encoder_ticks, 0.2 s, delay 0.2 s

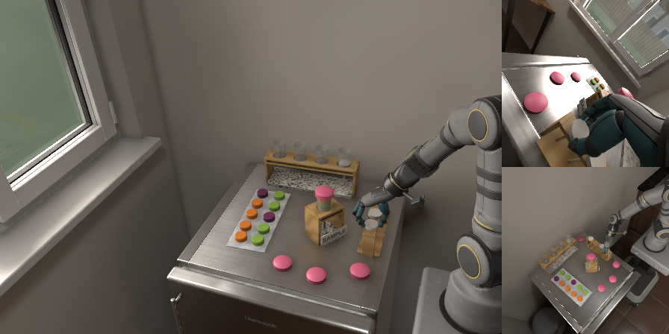R joints 52 6 -4 135 60 41 -116, 317 -200 94, 0 0 -100, 98 21 0, 31, tips 13 16 104, 18 60 105, 3 60 105. Torso joints 574. Base. Camera 179 749 906, 37 -75 -55, -92 -39 -8
2642,2113,2002,3588,2730,2509,728,31,13,16,104,18,60,105,3,60,105,574,0,0,2048

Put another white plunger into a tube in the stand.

2632,1997,1997,3543,2589,2598,920,14,14,34,100,18,49,102,3,55,103,574,0,0,2048
